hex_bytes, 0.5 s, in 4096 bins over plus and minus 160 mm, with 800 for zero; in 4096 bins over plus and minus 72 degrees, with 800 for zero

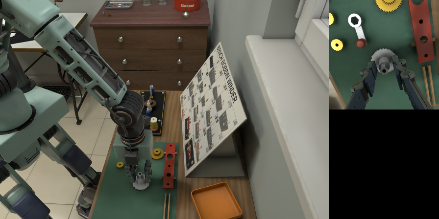R -102 666 435, 0 100 0, 100 0 -7, 32. Base. Camera 1512, -3 67 74, 100 4 0

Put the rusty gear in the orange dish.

80680B687800800800C3D800800800
